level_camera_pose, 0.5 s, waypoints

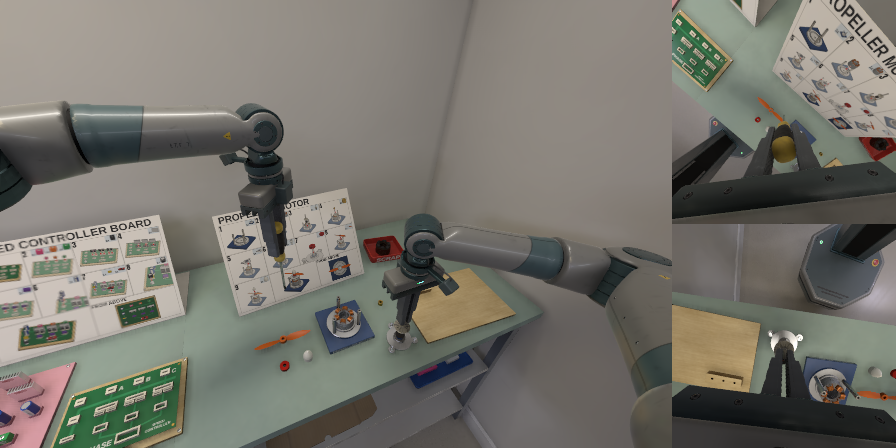R 171 573 410, 0 100 0, -93 0 -36, 7. L -132 380 459, 0 100 0, 27 0 96, 29. Base. Camera 667, 0 57 82, 100 0 0
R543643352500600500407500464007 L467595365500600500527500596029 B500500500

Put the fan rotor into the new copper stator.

R533620355500600500407500464000 L467595365500600500526500596019
